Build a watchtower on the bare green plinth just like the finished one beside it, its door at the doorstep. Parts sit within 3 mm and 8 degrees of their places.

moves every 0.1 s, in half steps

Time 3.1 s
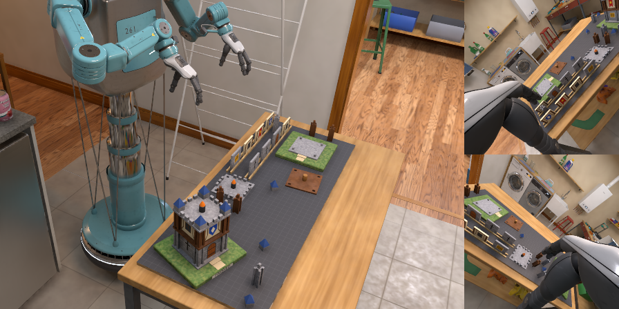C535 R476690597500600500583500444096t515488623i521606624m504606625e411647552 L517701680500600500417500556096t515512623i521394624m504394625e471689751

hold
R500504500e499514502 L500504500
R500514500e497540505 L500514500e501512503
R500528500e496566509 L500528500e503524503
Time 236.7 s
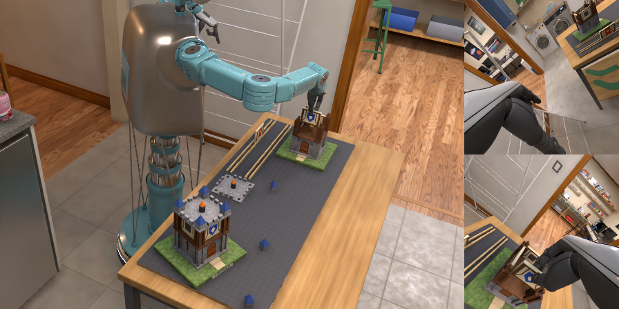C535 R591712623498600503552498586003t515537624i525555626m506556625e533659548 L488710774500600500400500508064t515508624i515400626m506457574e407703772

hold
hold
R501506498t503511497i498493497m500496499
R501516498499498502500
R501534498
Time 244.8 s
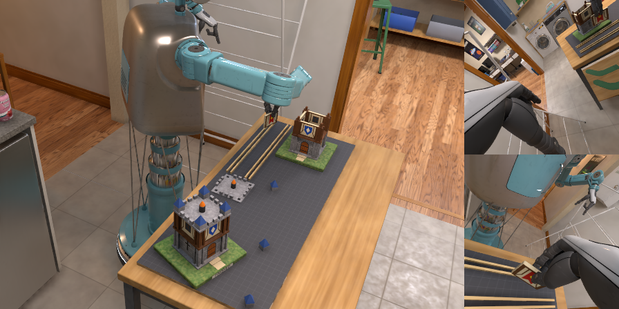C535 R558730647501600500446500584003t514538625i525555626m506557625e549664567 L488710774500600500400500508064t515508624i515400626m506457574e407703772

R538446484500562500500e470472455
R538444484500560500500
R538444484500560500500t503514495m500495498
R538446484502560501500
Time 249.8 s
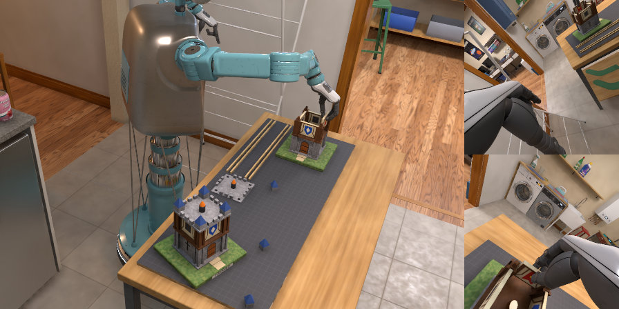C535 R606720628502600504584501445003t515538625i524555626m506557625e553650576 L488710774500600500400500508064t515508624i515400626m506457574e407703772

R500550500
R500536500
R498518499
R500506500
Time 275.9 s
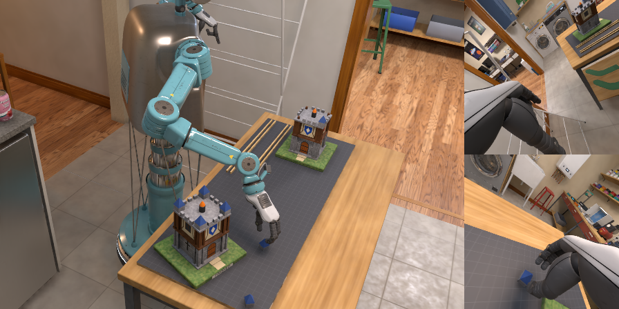C535 R545750498500600500556500417035t515521625i524572626m506571625e463677534 L488710774500600500400500508064t515508624i515400626m506457574e407703772

R505512498
R503524499
R500538500
R500546500
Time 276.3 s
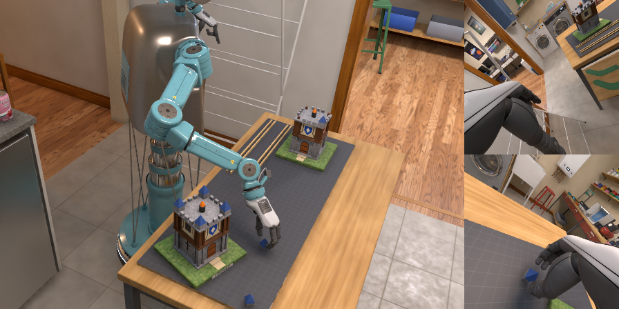C535 R545756498500600500555500417035t515521625i524572626m506571625e465678533 L488710774500600500400500508064t515508624i515400626m506457574e407703772

R500536500
R502518501
R500506500
hold
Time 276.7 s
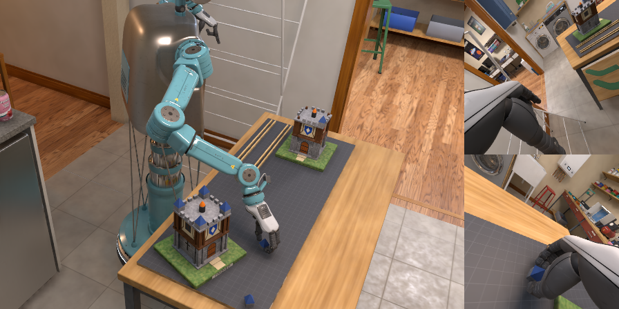C535 R545759498500600500555500417035t515521625i524572626m506571625e466680533 L488710774500600500400500508064t515508624i515400626m506457574e407703772

hold
Rt500504500i500496500m500497500
Rt500506500i500494500m500495500
Rt500506500i500494500m500495500
Rt500506500i500494500m500495500
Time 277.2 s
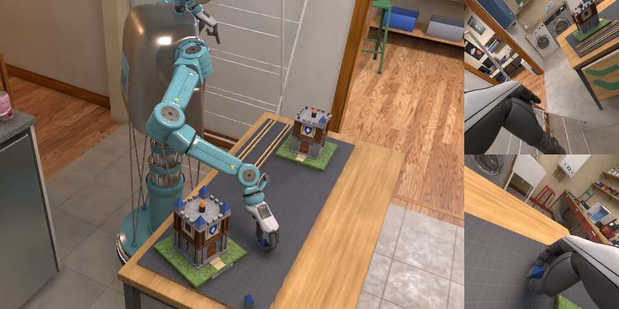C535 R545759498500600500555500417024t516527625i524566626m506567625e466680533 L488710774500600500400500508064t515508624i515400626m506457574e407703772

Rt500506500i500494500m500495500
Rt500501500i500496500m500495500
Rt500503499i500498499m500499499
Rt500508497i499496498m500498498
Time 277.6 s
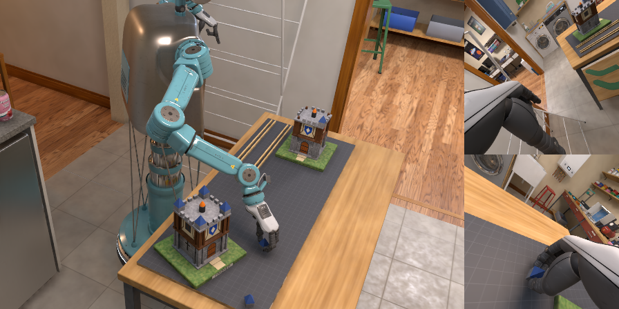C535 R545759498500600500555500417021t515527625i524563626m506564625e466680533 L488710774500600500400500508064t515508624i515400626m506457574e407703772

Rt501513496i499495498m500497498
hold
Rm500495498
R502496505
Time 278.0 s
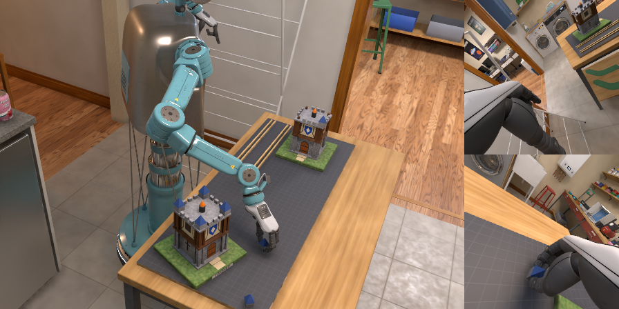C535 R545759498500600500555500417020t515529624i524563625m506564625e466680533 L488710774500600500400500508064t515508624i515400626m506457574e407703772

R507490514
R517478539502496501500
R532466565502494501500e505496498
R541456587500490500500e514502498
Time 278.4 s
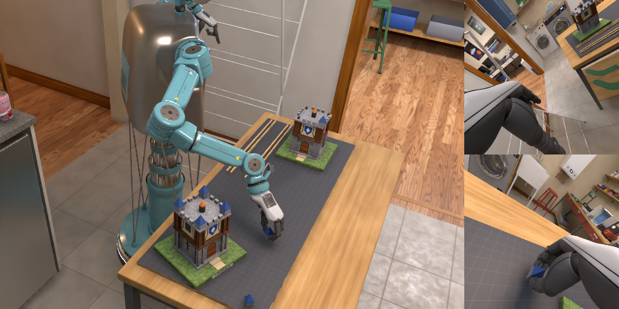C535 R550754508500600501558501418020t515529624i524563625m506564625e467680533 L488710774500600500400500508064t515508624i515400626m506457574e407703772

R547452599500490500500
R551450605500488500500
R552450608500488500500
R550450607500488500500e556496493
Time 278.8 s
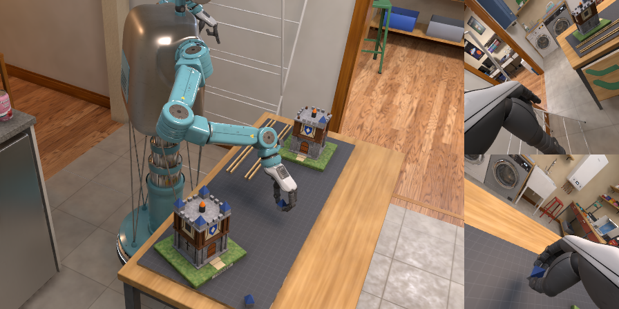C535 R561743530500600500565500424020t515529624i524563625m506564625e473678532 L488710774500600500400500507064t515508624i515400626m506457574e407703772

R549450604502490501500
R550450602502490501500
R550452602499488502500
R549450604500488500500
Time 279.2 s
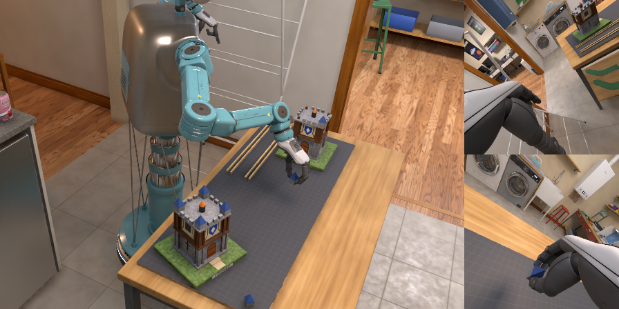C535 R571733552500600500571500429020t515529624i524563625m506564625e489675531 L488710774500600500400500508064t515508624i515400626m506457574e407703772

R547450603502490501500
R547452603502490501500
R550452602500488500500
R550450602500488500500
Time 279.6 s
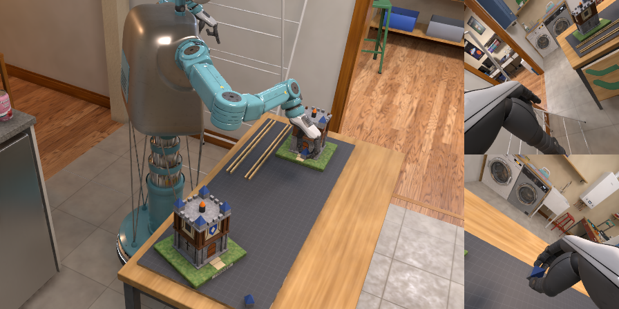C535 R582722574500600500576500435020t515529624i524563625m506564625e511667535 L488710774500600500400500507064t515508624i515400626m506457574e407703772

R550450602500488500500
R549450604502488501500
R549450604502490501500e584448565
R548450601500490500500e578446574
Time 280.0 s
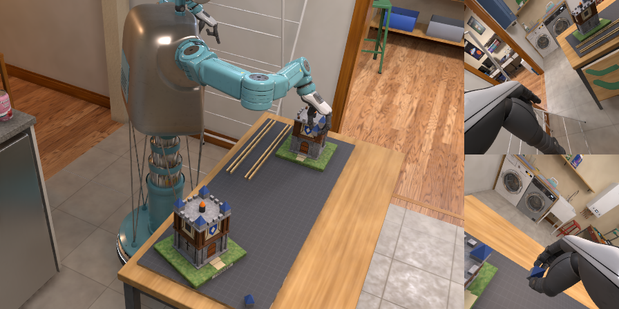C535 R592712596499600500581501441020t515529624i524563625m506564625e531657546 L488710774500600500400500508064t515508624i515400626m506457574e407703772

R548452601501488498500e570452578
R550460607501488498500e564458585
R553472610501488498500
R551502609500488500500
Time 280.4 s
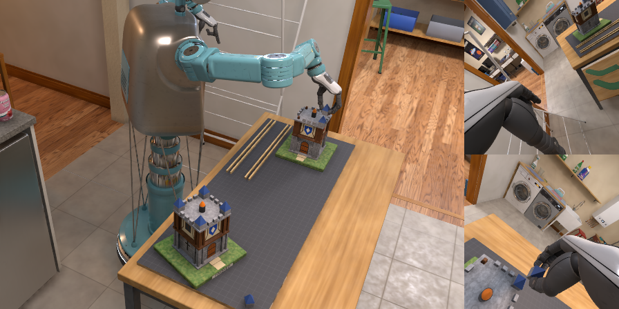C535 R603705618500600500586500448019t515529624i524563625m506564625e545648564 L488710774500600500400500508064t515508624i515400626m506457574e407703772

R547528603500488500500
R541542587501490498500
R534542571501492498500
R521530545
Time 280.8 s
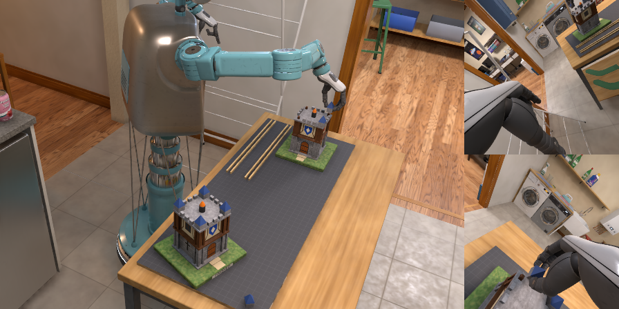C535 R611713636499600500589501454019t515529624i524563625m506564625e555650582 L488710774500600500400500507064t515508624i515400626m506457574e407703772

R510516522
hold
hold
R501500498t502510498i499494499
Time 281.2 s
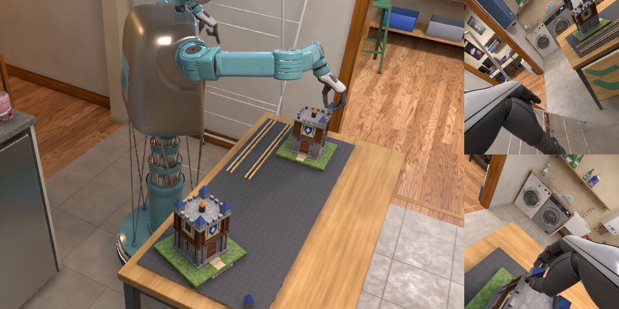C535 R612714637500600500589500454019t515529624i524563625m506564625e556651585 L488710773500600500400500508064t515508624i515400626m506457574e407703772

hold
R500500500
R497502501502502505500
R496504505504504511500
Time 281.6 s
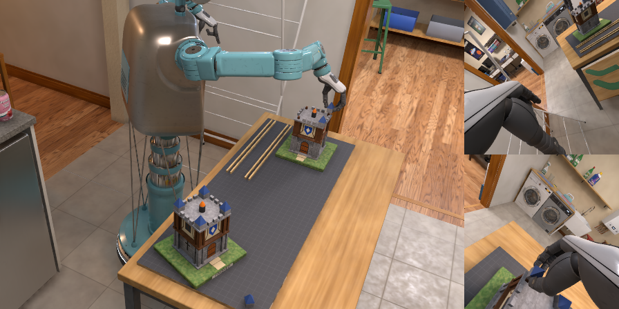C535 R612714637497600501588503453019t516529625i524563626m506564625e556652585 L488710774500600500400500508064t515508624i515400626m506457574e407703772

R497506503
R497508501
R498510499t501511497i499494498m500497499e500500500
R500512500e501500503
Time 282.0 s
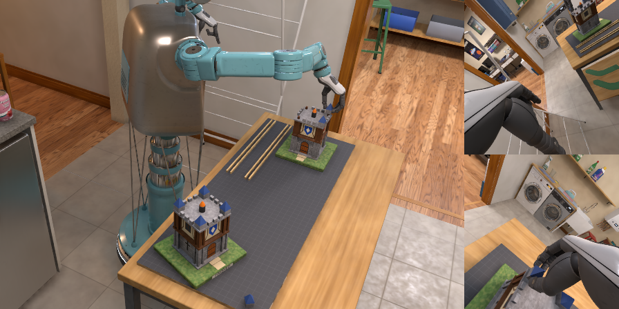C535 R611716638495600502588505453019t516529625i524563626m507564625e556652586 L488710773500600500400500507064t515508624i515400626m506457574e407703772

R502510501e501502503
R500510500e499502497
R500510500
R500510500
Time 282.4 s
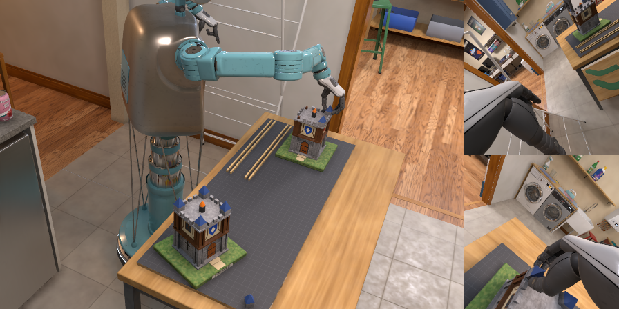C535 R611718638495600502588505453019t516529624i524563626m507564625e556653586 L488710773500600500400500508064t515508624i515400626m506457574e407703772

R500506500
hold
hold
R500500500
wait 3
Rt501506499i500497499m500498500
Rt500501500i500499500m500499500
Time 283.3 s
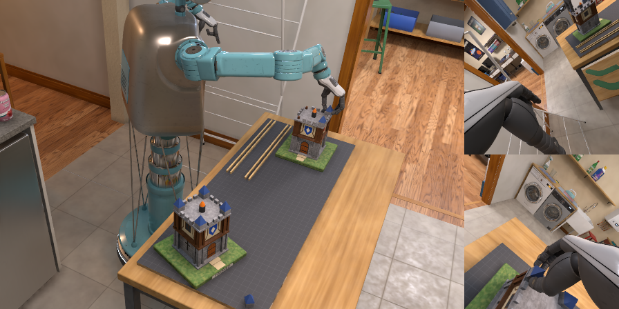C535 R611718638495600502588505453020t516529625i524563626m507564625e556653586 L488710774500600500400500508064t515508624i515400626m506457574e407703772

Rt500499500i500501500m500501500
Rt500499500i500501500m500502500
Rt500498500i500502500m500502500
Rt500497500i500503500m500503500
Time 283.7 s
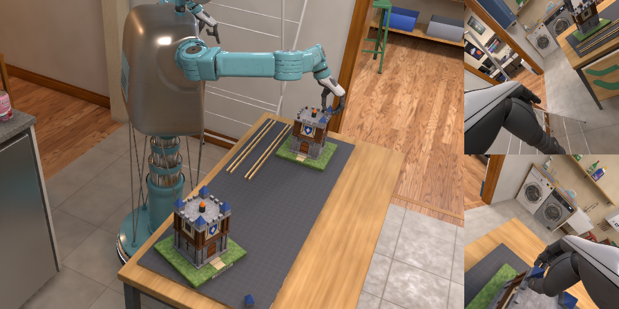C535 R611718638495600502588505453024t516527625i524565626m507566625e556653586 L488710774500600500400500508064t515508624i515400626m506457574e407703772

Rt500494500i500507500m500505500
Ri500505500m500503500
Rm500502500
Rt500499500
hold
Rt500501500
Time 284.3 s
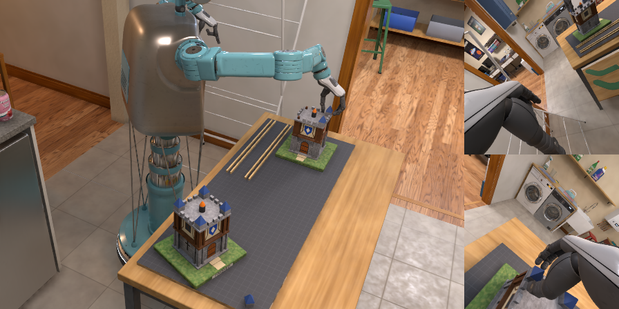C535 R611718638495600502588505453034t516522625i524571626m507570625e556653586 L488710774500600500400500508064t515508624i515400626m506457574e407703772

R500500500499500497500
R500496500498500495500
R498488499497500492500
R500472500
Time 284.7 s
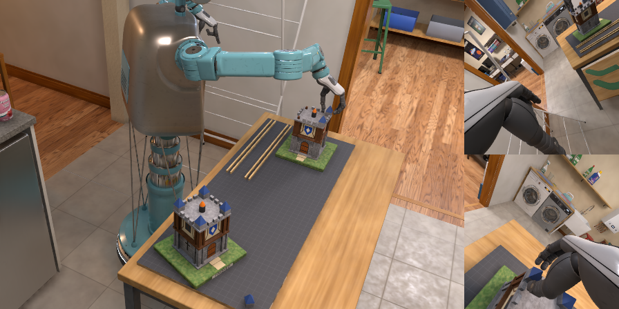C535 R611716638499600500588501453033t516523625i524571626m507570625e556652586 L488710774500600500400500508064t515508624i515400626m506457574e407703772

R500458500499500497500
R500452500
R500460500
R500472500
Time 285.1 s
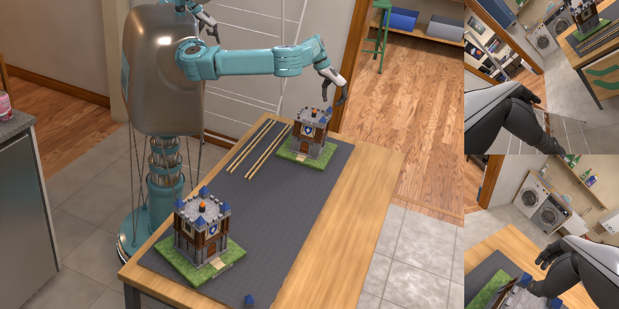C535 R611707638500600500588500453033t516523625i524571626m507570625e555649585 L488710774500600500400500508064t515508624i515400626m506457574e407703772

R500486500
hold
hold
hold
R500500500 B495500492
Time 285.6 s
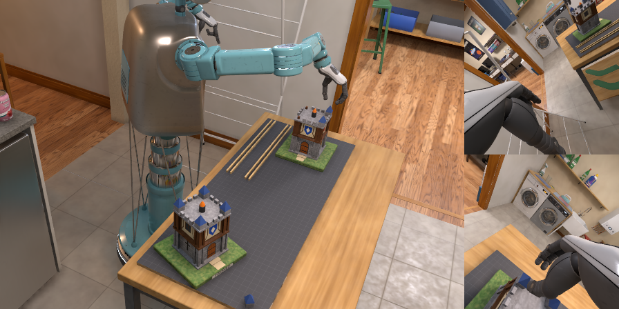C535 R611706638500600500588500453033t516523625i524571626m507570625e555648585 L488710774500600500400500508064t515508624i515400626m506457574e407703772

B486500476
B476500459
B468500447
B466500443
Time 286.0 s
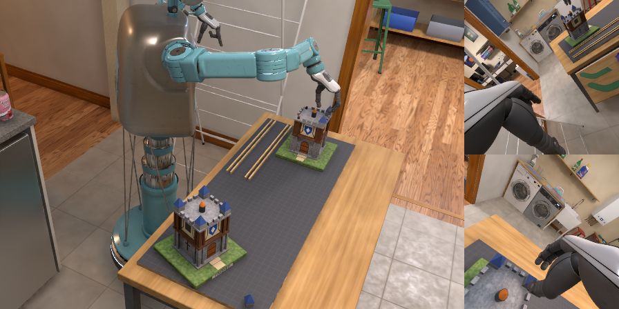C535 R599706617500600500582500443033t516523625i524571626m507570625e538648571 L492710766500600500402500519064t515508624i515400626m506457574e411703774

B469500447
B476500458
B485500475
hold
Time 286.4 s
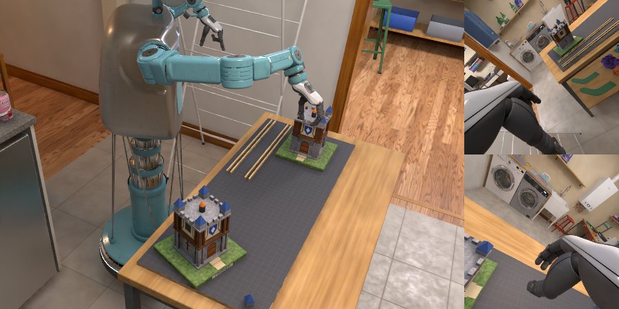C535 R582706595500600500574500433033t516523625i524571626m507570625e515648557 L495710756500600500405500531064t515508624i515400626m506457574e416703774

hold
hold
hold
hold
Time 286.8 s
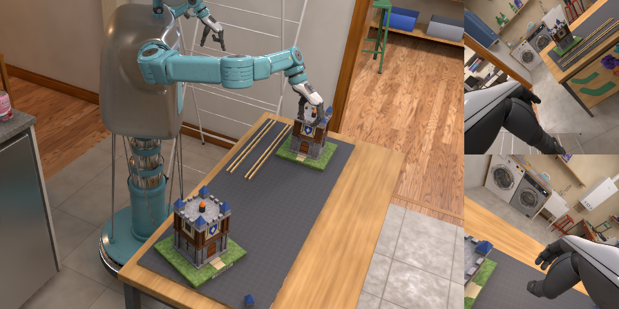C535 R583706596500600500574500433033t516523625i524571626m507570625e515648558 L495710757500600500405500531064t515508624i515400626m506457574e416703774

hold
hold
R495504496t499499499i500501499m500501500
R485508489500496500500
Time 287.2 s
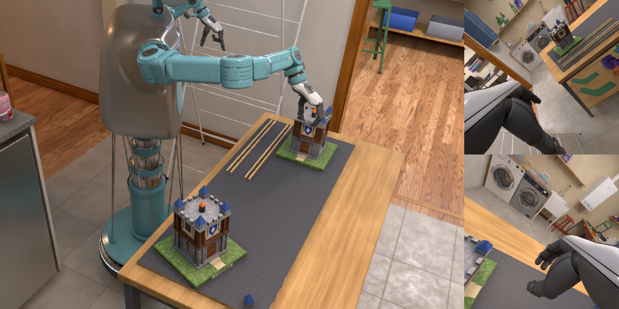C535 R582706595500600500574500433033t516523624i524571626m507571625e515648557 L495710757500600500405500531064t515508624i515400626m506457574e416703774

R467518472500492500500t500499500i500501500
R448528454500488500500
R430538437500484500500
R418546429500480500500
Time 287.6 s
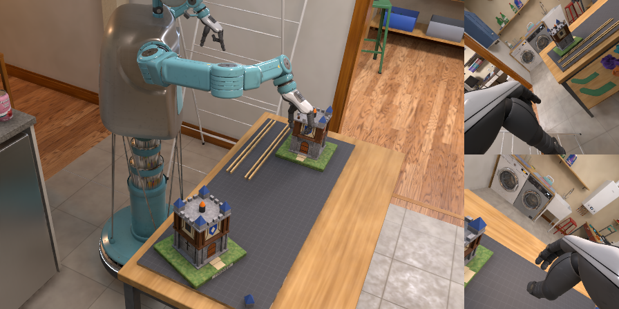C535 R572712586500600500580500440035t515522624i524572626m507571625e507651545 L495710757500600500405500531064t515508624i515400626m506457574e416703774

R413548427500480500500e412532409
R415548427500480500500e403532420
R416546428499480502500
R416546428501482503500
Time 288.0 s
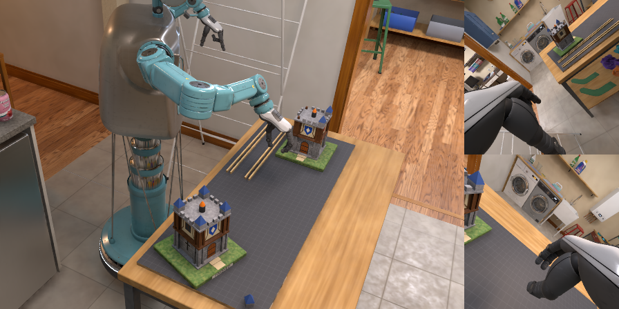C535 R554722571500600500588499452035t515522624i524572626m507571625e486659527 L495710757500600500405500531064t515508624i515400626m506457574e416703774

R417546427502482501500
R417548427500480500500
R415548427500480500500
R415546427499482502500e347548493
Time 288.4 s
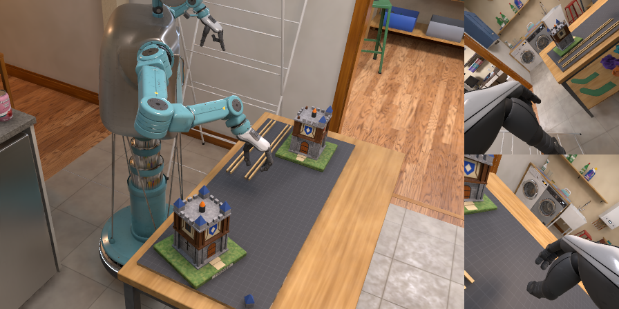C535 R536732556500600500594500466035t515522624i524572626m507571625e456669519 L495710757500600500405500531064t515508624i515400626m506457574e416703774

R416546428499482502500e353536507
R416546428500480500500e362520522
R414548425500480500500e377500529
R415546426500482500500e400478531
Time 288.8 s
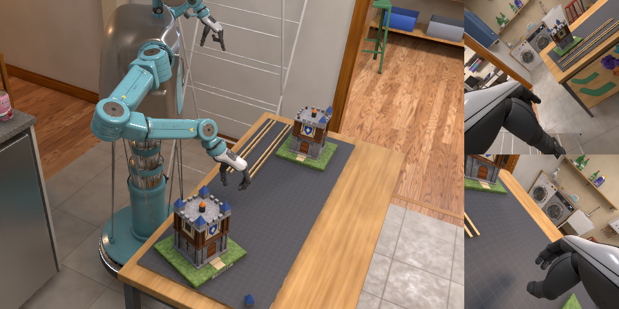C535 R518742541500600500598500479035t515522624i524572626m507571625e427674523 L495710757500600500405500531064t515508624i515400626m506457574e416703774

R426542435500484500500e432466524
R443532447500486500500e458464516
R464520468500490500500
R482510483
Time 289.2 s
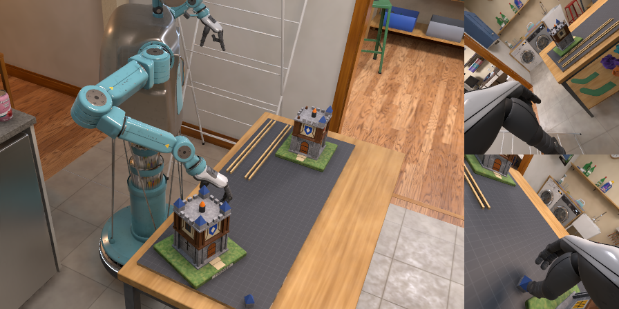C535 R505748530500600500599500489035t515522624i524572626m507571625e417667527 L495710757500600500405500531064t515508624i515400626m506457574e416703774

hold
hold
R500500500
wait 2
R497500501
R497502503499500502500
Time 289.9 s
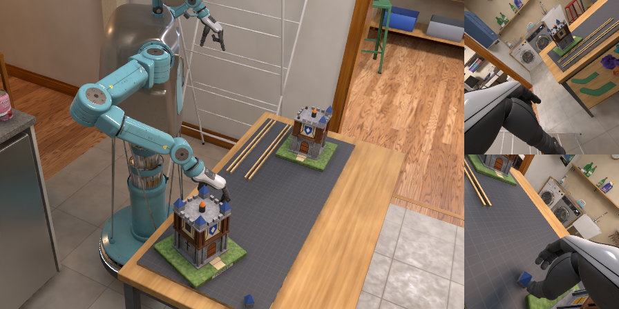C535 R504749529500600500599500490035t515522624i524572626m507571625e416666527 L495710757500600500405500531064t515508624i515400626m506457574e416703774

R497512503
R499526502
R499542502
R500548500
